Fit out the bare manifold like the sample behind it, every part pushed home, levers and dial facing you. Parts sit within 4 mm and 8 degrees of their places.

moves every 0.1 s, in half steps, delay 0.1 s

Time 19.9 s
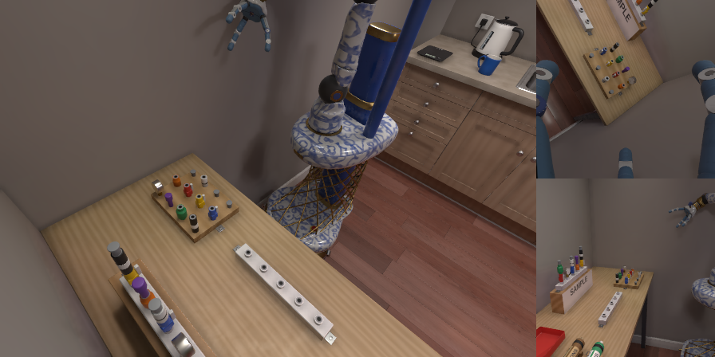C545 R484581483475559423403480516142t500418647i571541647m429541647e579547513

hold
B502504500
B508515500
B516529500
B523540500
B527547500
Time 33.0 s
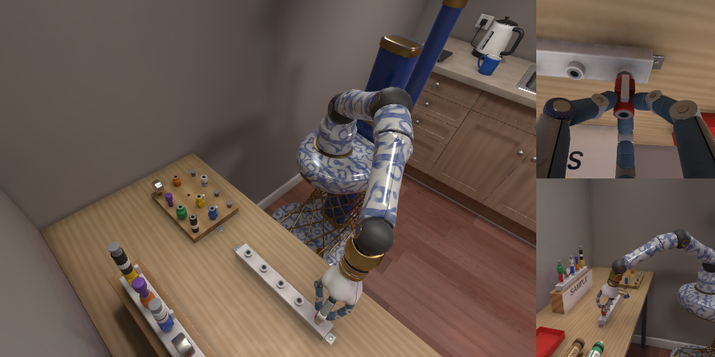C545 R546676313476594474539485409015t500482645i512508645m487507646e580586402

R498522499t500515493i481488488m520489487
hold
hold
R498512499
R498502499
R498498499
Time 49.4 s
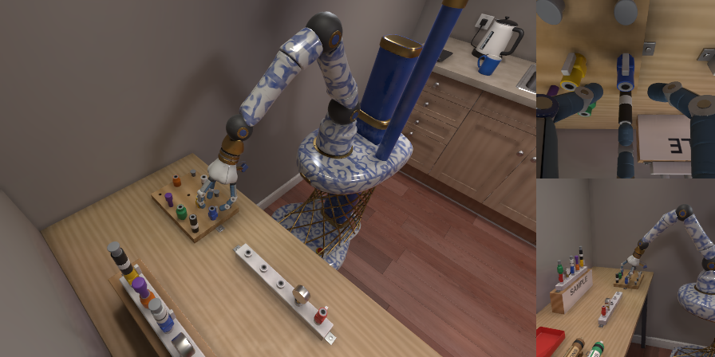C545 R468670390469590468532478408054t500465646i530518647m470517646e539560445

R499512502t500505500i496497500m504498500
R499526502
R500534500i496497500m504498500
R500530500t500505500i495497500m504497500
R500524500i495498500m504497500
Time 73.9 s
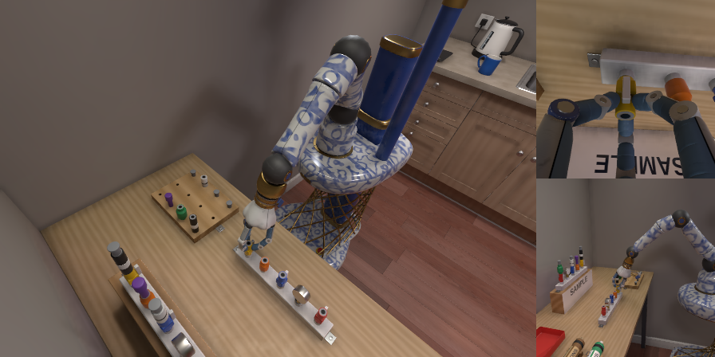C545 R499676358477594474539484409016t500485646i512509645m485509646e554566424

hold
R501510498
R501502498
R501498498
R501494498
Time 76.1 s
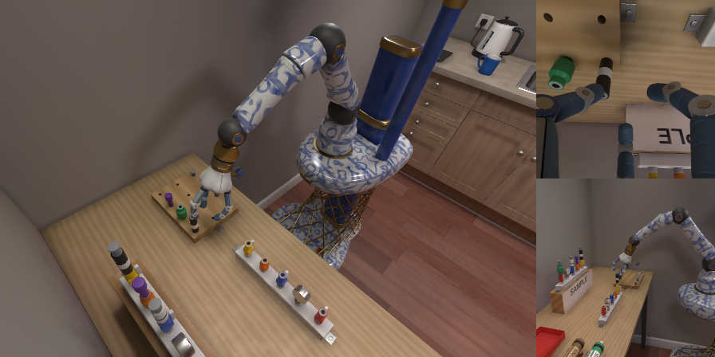C545 R461665379470590469534480408052t500466646i530517646m470517647e536565439

R418510548
R432520539499502502500e457524509
R458528522e470522501
R482528509499502502500e481516499
R495518504e492508502
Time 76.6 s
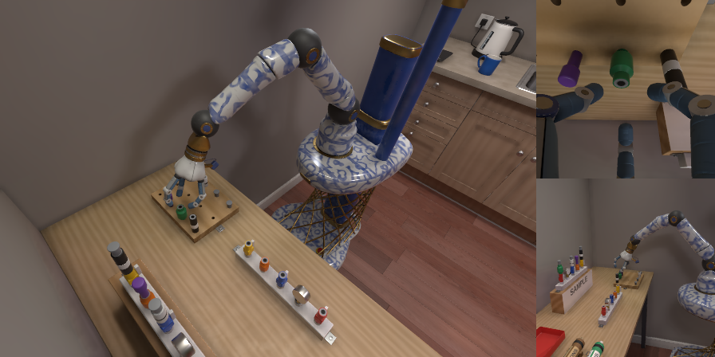C545 R444670389468589468532478408053t500465646i530517646m470517647e526571442

Re497502501
hold
hold
R500516500t500505500i496498500m504497500
R500534500
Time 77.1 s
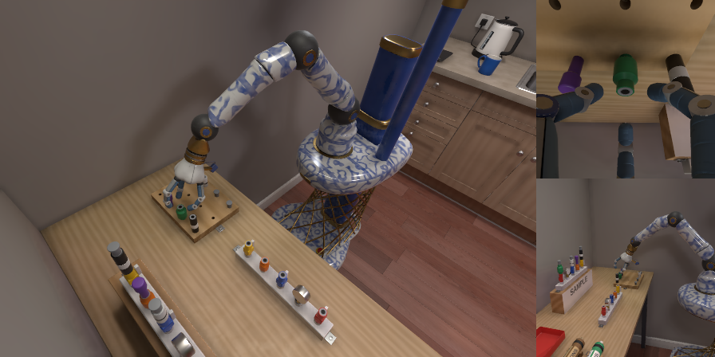C545 R444671389468589468532478408053t500465646i530517646m470517647e525571441

R500544500i496498500m504498500
R502542501t500505500i496498500m504498500
R502534501i496498500m504498500
R499524502t500504500i496498500m504498500
R500512500t500504500i496498500m504498500
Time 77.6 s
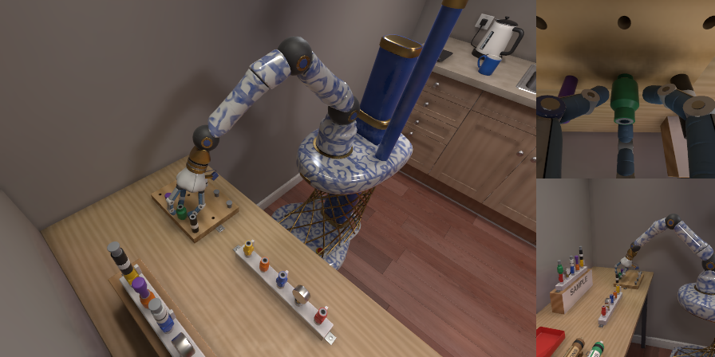C545 R444681389468589468532478408039t500473646i524514646m476514647e521576441

R500504500t500504500i496498500m504498500
Rt500504500i496497500m504498500
Rt500504500i496497500m501500500
Rt500501500i499499500m502499499
Rt500507497i491495496m510494495
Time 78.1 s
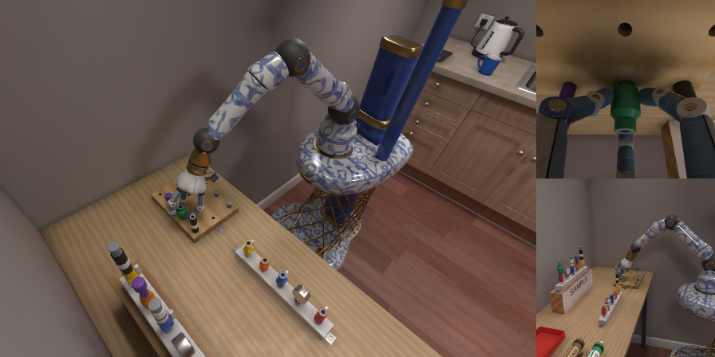C545 R444682390468589468532478408031t500477647i520512647m478513647e521576441

R498496499t500512495i485491492m517490492
R500476500t500512495
R501450498m515491493
R504422498t500512494i484492492
R510406492t500514493i482491490m516490491
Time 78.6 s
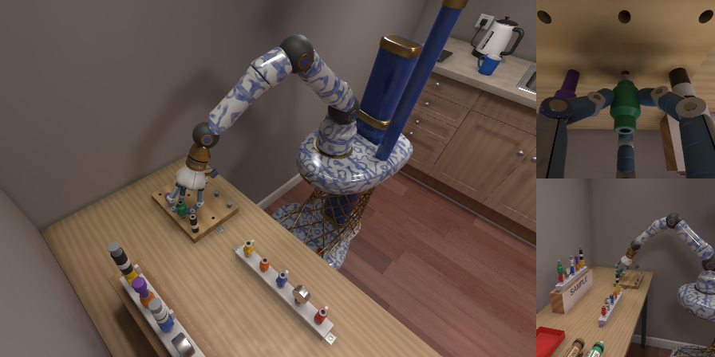C545 R444673389468589468532478408028t500478646i519511646m481511646e525572442

R532410478t500512494i484492492m514491493
R556426461t500514494i482490491m516490492e560464487
R574454444501498498500t500515493i481489489m518489490e562472477
R586478435t500516493i480488489m519489490
R590492433501498498500t500514494i483490491m516490492
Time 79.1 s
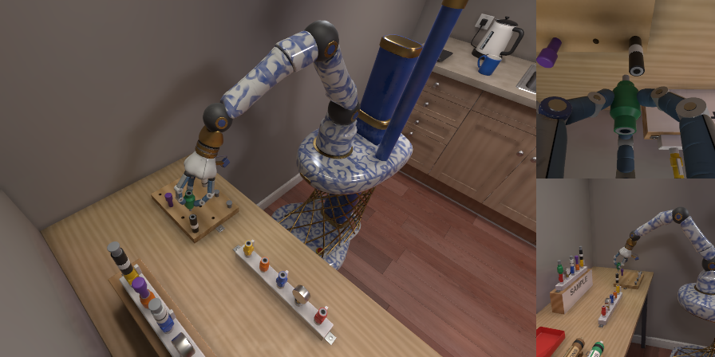C545 R459657378468589468533478408027t500478646i519511646m481511646e540563439

R591494431501498498500t500511495i486492493m513492494
R591496431502498497500
R592498432
R591496434502498497500
R592494432502498497500
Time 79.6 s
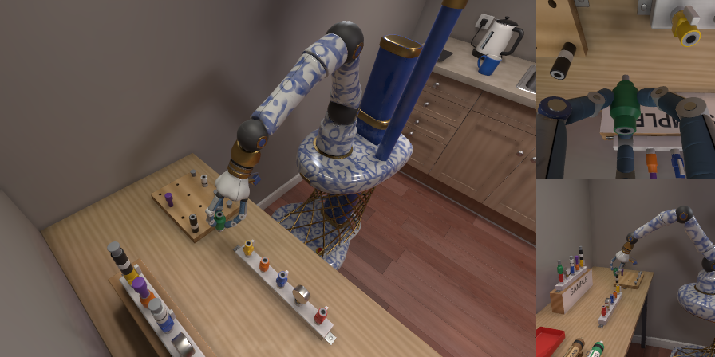C545 R483656360470590469533479408028t500478646i519511646m481511646e552561432

R591496431504498498500
R591496431504498498500
R591496431502496497500e547512467
R590496433e547514467
R592494432501498498500
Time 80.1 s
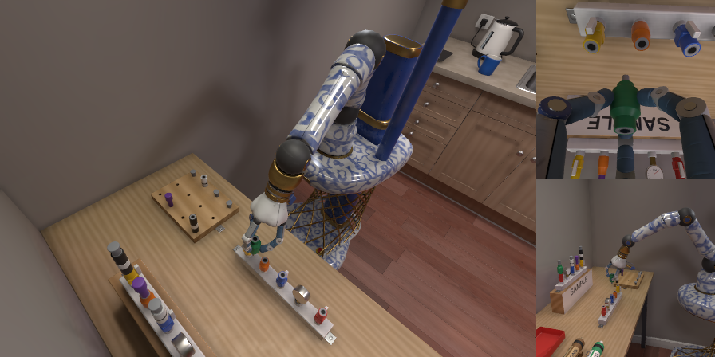C545 R507655342472591470535481408028t500478646i519511646m481511646e565564423

R592496432502498497500
R591496431
R590496433501498498500
R591494434501498498500
R588496434
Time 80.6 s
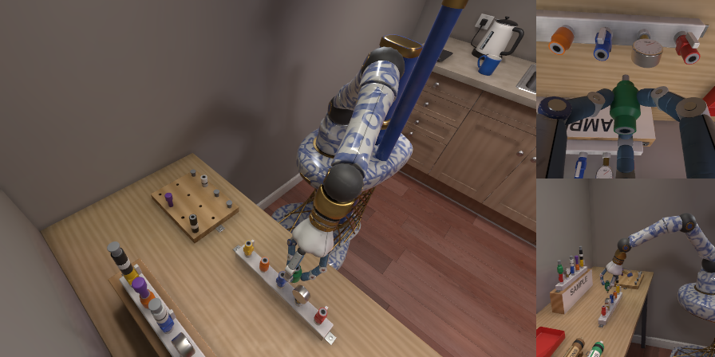C545 R531654324474592472536482408028t500478646i519511646m481511646e574570415

R578506442
R564518452
R540526469
R519528486
R505518496
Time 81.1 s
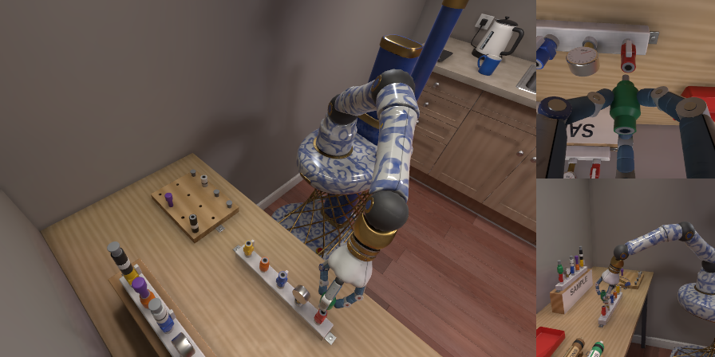C545 R546658313474592472536482408028t500478646i519511646m481511646e580578408

Rt500512495m512492494
hold
R499500502
hold
hold
hold
